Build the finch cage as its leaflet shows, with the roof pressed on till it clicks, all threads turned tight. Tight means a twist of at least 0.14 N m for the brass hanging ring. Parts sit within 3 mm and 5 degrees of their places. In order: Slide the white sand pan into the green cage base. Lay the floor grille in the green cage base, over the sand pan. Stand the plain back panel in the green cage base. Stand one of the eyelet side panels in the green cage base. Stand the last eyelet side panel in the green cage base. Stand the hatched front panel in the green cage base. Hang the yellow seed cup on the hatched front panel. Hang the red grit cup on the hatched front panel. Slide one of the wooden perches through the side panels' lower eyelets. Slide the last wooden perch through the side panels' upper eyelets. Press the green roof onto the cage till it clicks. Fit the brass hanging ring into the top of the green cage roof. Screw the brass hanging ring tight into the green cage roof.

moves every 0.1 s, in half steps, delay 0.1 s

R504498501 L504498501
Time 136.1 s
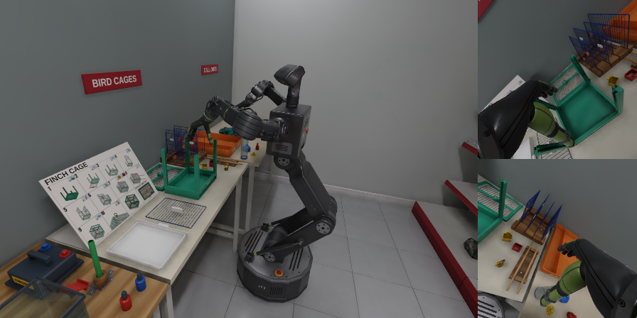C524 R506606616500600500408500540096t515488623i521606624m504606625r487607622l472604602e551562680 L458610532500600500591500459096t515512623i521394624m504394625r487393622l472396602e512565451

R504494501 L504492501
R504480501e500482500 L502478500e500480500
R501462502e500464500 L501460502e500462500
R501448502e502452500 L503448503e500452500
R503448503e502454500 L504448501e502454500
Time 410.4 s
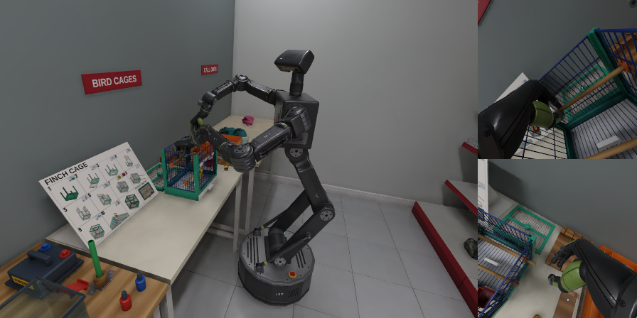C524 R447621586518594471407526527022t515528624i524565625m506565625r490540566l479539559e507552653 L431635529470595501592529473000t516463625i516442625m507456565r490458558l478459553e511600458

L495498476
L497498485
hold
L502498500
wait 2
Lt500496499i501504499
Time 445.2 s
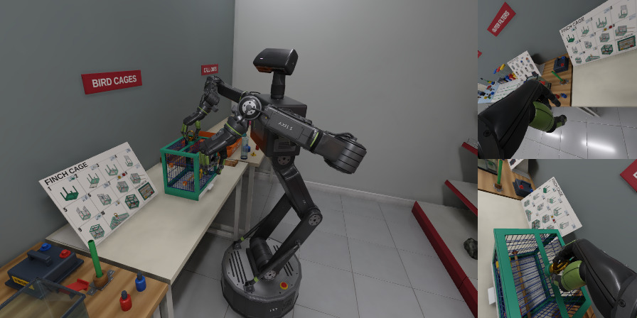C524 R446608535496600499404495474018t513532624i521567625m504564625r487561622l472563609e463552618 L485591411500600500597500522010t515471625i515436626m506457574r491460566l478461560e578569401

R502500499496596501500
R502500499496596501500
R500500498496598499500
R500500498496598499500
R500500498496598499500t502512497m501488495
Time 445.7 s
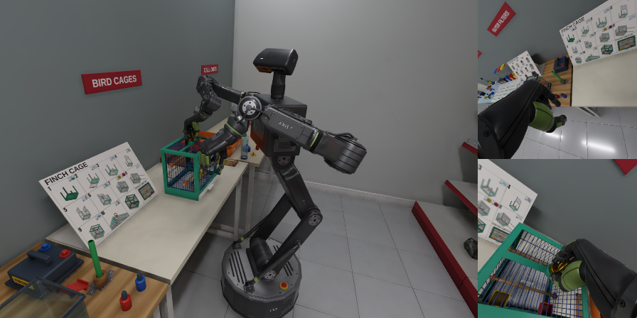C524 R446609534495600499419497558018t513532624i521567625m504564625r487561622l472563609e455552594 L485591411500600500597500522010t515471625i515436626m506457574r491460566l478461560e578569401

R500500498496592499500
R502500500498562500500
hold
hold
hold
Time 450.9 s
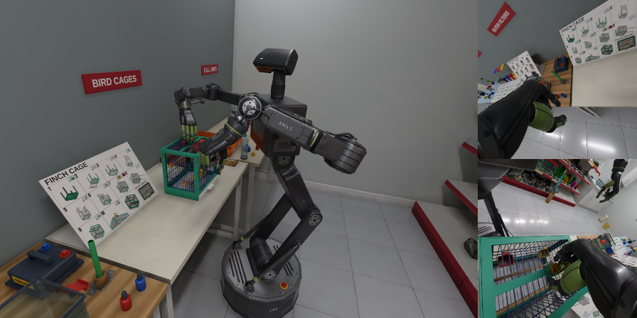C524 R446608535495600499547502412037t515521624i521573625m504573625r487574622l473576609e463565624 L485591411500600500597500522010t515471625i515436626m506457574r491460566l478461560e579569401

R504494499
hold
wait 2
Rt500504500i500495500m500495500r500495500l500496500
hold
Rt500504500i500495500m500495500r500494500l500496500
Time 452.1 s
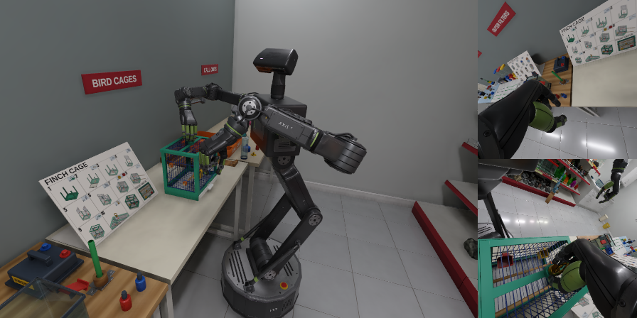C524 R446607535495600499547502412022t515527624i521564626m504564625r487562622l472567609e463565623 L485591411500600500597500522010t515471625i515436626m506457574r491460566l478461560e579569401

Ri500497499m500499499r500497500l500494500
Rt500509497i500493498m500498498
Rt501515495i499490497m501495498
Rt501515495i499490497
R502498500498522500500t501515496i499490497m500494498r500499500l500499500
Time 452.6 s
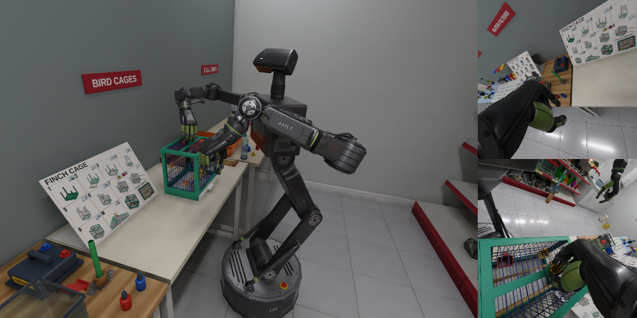C524 R446608535495600499547502412019t516530623i521563625m504563625r487558622l472560609e463565624 L485591411500600500597500522010t515471625i515436626m506457574r491460566l478461560e579569401

R502498500496562501500m500494498
R502496500496588501500e535470545
R502496500496586501500
R502496500494582501500e524464520
R500496500494580499500
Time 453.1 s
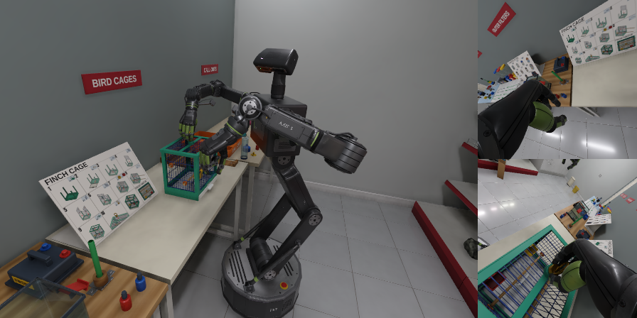C524 R446608534494600500482499402018t515530624i521563625m504563625r487557622l472559609e470558632 L486590411500600500597500522010t515471625i515436626m506457574r491460566l478461560e579569401

R500496498494578499500
R500496498496580501500e494466480
R500494500496584501500
R500494500496588501500e476464451
R498496500494594499500
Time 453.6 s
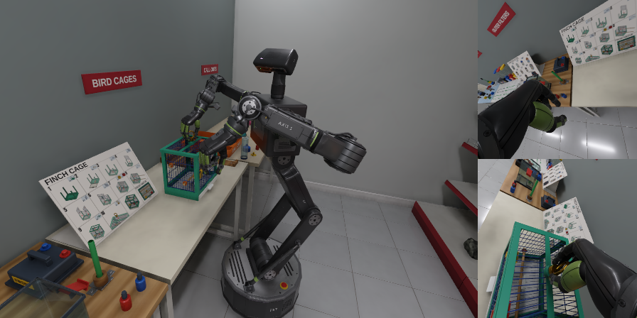C524 R446608534495600500419496441018t515529624i521563625m504563625r487557622l472559609e468550626 L485591411500600500597500522010t515471625i515436626m506457574r491460566l478461560e578569401

R498496500494600499500e464464409
R498496500494606501500
R498496501496608501500e469470388
R498496501496608499500e478474392
R500496502496606499500e494464396
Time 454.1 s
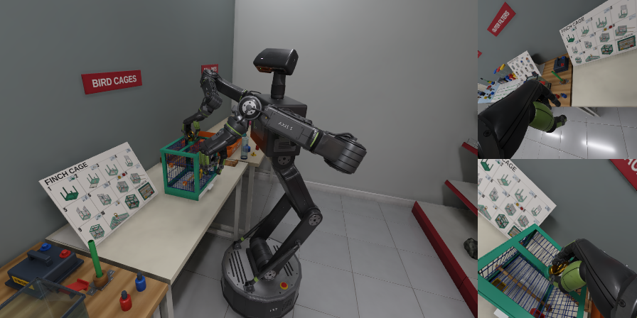C524 R445608534495600499405496532018t514529624i521562625m504563625r487557622l472559609e460543600 L485591411500600500597500522010t515471625i515436626m506457574r491460566l478461560e578569401

R499496504496606499500e515440401
R501496504494606499500t504515496e528434408
R501494504496582499500e526452432
R501496502498540500500
R501496502
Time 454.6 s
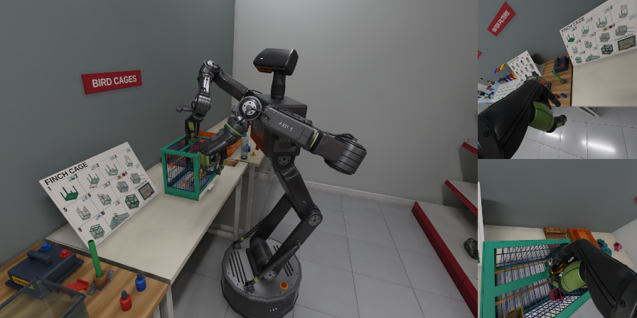C524 R445608534494600500453497588018t515530624i521562625m504563625r487557622l472559609e464531581 L485591411500600500597500522010t515471625i515436626m506457574r491460566l478461560e578569401

hold
Rt503514496
Rt501507498i500496499m500497499
Rt499500500i500501500m500501500
Rt500498500i500502500m500503500r500503500l500503500
R501496502t500496500i500504500m500504500r500505500l500505500
hold
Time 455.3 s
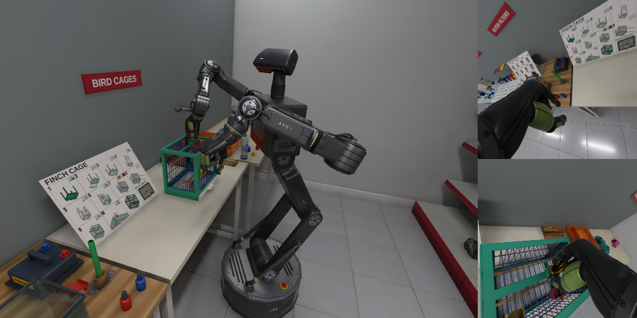C524 R445608534494600499453498588023t514527624i521565625m503566625r487558622l472561609e464531581 L485591411500600500597500522010t515471625i515436626m506457574r491460566l478461560e578569401

hold
Rt501500500i500502500m500501500r500508500l500508500
hold
R501498502500472500500t500493500i500508500m501508500r500512500l500512500
R501498502502430500500r500509500l500509500
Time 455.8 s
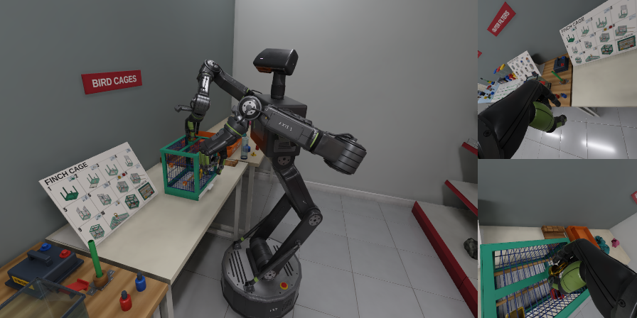C524 R445608534495600499446498584031t515524624i521570626m504570626r487570622l472572610e464531583 L485591411500600500597500522010t515471625i515436626m506457574r491460566l478461560e578569401

R503498503504404501500e509490558
R506498501506396501500m500502500
R506498501506394501500
R504498501506394501500e514516600
R501498502506394501500
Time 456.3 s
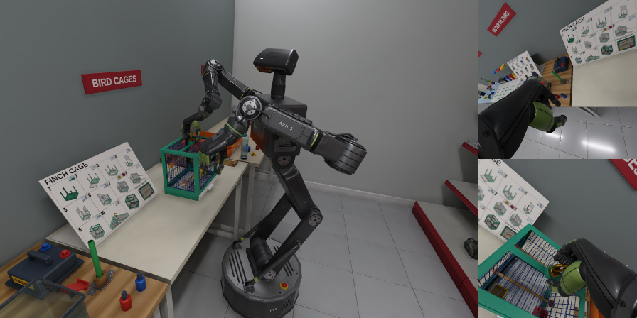C524 R445608534495600499400495506042t515518624i521575626m504576626r487576622l472578610e467531604 L485591411500600500597500522010t515471625i515436626m506457574r491460566l478461560e578569401

R503498503506394499500e524534608
R503500505504402499500
R503500505502412500500e528524572
R503500505502420500500
R501498502504426501500
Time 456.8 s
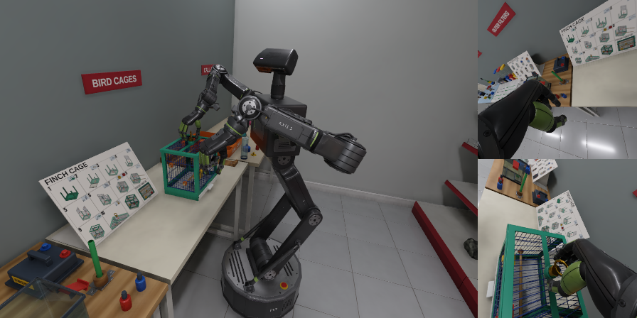C524 R446608534495600499432496427042t515518624i521575626m504576626r487576622l472578610e473538626 L485590411500600500597500522010t515471625i515436626m506457574r491460566l478461560e578569401

R501498502504430501500
R501498504502432500500e492552525
R501500504502430500500e479580520
R501502506504426501500e471588508
R501500506504422501500e467582490
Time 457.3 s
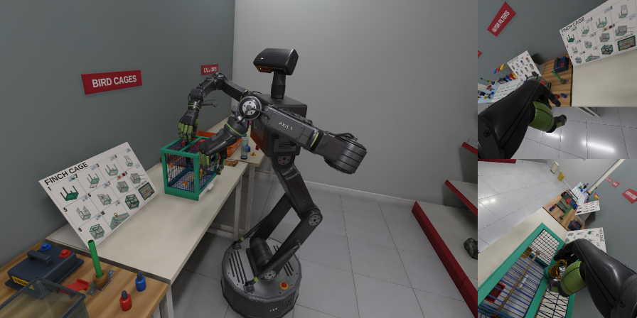C524 R446608534495600499490499401042t515518624i521575626m504576626r487576622l472578610e470554631 L485591411500600500597500522010t515471625i515436626m506457574r491460566l478461560e578569401

R501500506506414501500
R503500505506408501500
R504498501502436500500
R504498501500474500500
hold
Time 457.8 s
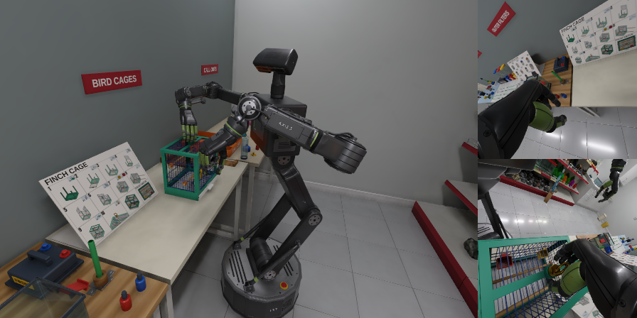C524 R446608534495600499548502412042t515518624i521575626m504576626r487576622l472578610e463563624 L485591411500600500597500522010t515471625i515436626m506457574r491460566l478461560e579569401

Rt500503501i500497500m500497500r500497500l500497500
Rt501505500m500498500
R500498502t500502500m500498500
hold
Rt500499500
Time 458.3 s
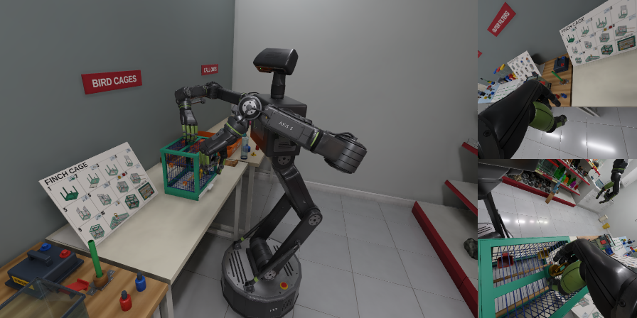C524 R446608535495600499547502412037t515521624i521572626m504573625r487573622l472575610e463563624 L485591411500600500597500522010t515471625i515436626m506457574r491460566l478461560e579569401

hold
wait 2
Rt500504500i500495500m500495500r500494500l500496500
hold
Rt500504500i500494500m500495500r500494500l501496500
Rt500504500i500494500m500495500r500494500l501495500
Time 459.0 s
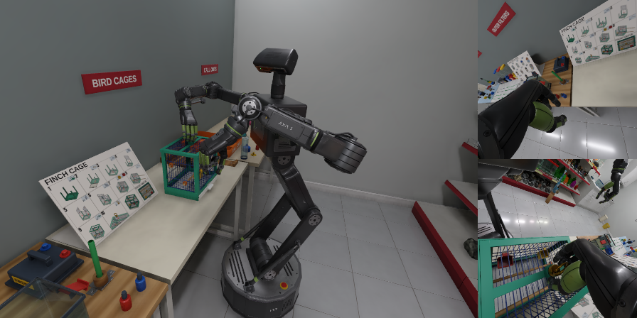C524 R446608535495600499547502412029t515524624i521568626m504569626r487568622l472572610e463563624 L485591411500600500597500522010t515471625i515436626m506457574r491460566l478461560e579569401

Rt500504500i500494500m500495500r500494500l500495500
Rt500504500i500494500m500494500r500494500l500495500
Rt500504500i500499500m500494500r500494500l500494500
Rt500502499i499497499m500499499l500492500
Rt501509498i499494498m500498499
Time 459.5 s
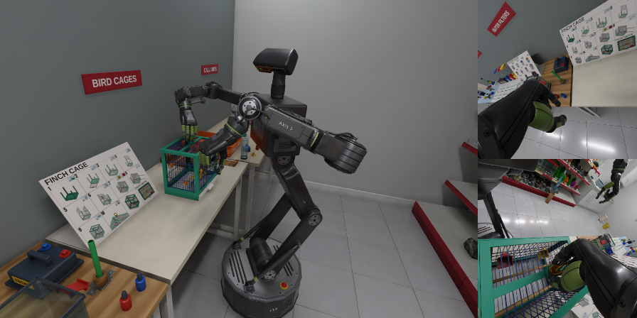C524 R446607534495600499547502412021t515527625i521563626m504563626r487559622l472564610e463563624 L485591411500600500597500522010t515471625i515436626m506457574r491460566l478461560e579569401

Rt501513496i499491497m500497498
R501498502498518500500t501512497i500492498
R501498502498558501500t501512497i500491497m500496498r500499500l500499500
R502498500496584501500e535466543
R502496500494586501500t501512497
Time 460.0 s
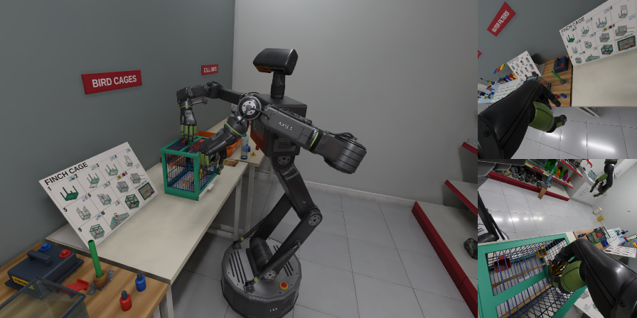C524 R446608534494600500522501402019t515529624i522563626m504563625r487557622l472559610e468559629 L485591411500600500598500522010t515471625i515436626m506457574r491460566l478461560e579568401

R502496500494580499500t501513497i499491498m500496499
R500496500496576499500t502514496i499490497m500495498e517464508
R500496500496576499500
R500496500496576501500t502515496i499489496e496484489
R500496500496580501500
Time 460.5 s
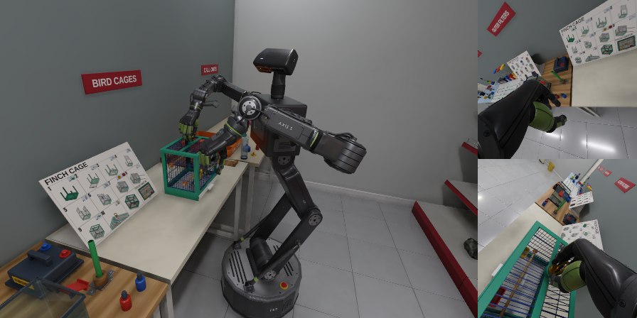C524 R446608534495600500452497413018t515529624i522562626m503563625r487557622l472558610e471552631 L485591411500600500597500522010t515471625i515436626m506457574r491460566l478461560e578569401

R500496500494586501500
R500496500494592501500
R498496500494600499500t502515496
R498496500494604499500e462466399
R498496501494606501500
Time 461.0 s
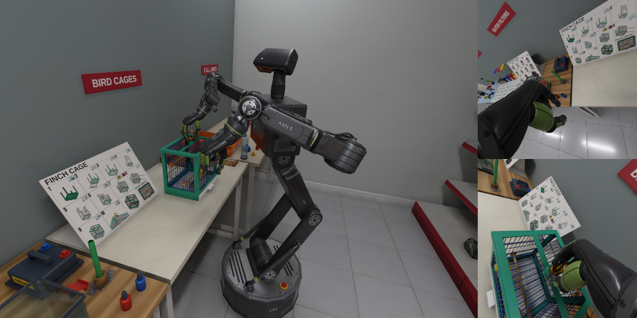C524 R446608534495600499403495477018t515529624i522562625m503563625r487557622l472558610e462546613 L485591411500600500597500522010t515471625i515436626m506457574r491460566l478461560e578569401

R500496502496608501500e474476391
R500496502496608499500e492460393
R499496504494606499500e511442400
R501496504494608499500e521440408
R501496504496592499500e519458428
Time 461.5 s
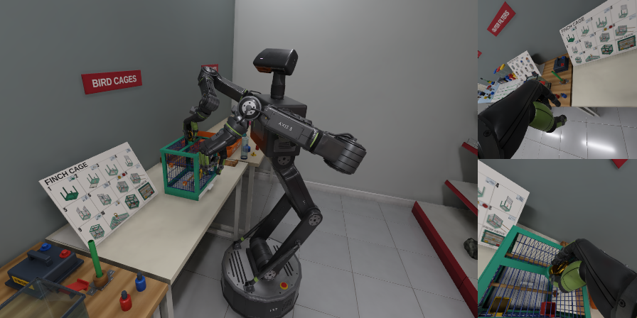C524 R445608534494600499427496568018t514529624i522562625m503563625r487557622l472558610e462535587 L485591411500600500597500522010t515471625i515436626m506457574r491460566l478461560e578569401

R501496504498552500500
hold
hold
hold
Rt502510498i499494499m501496499
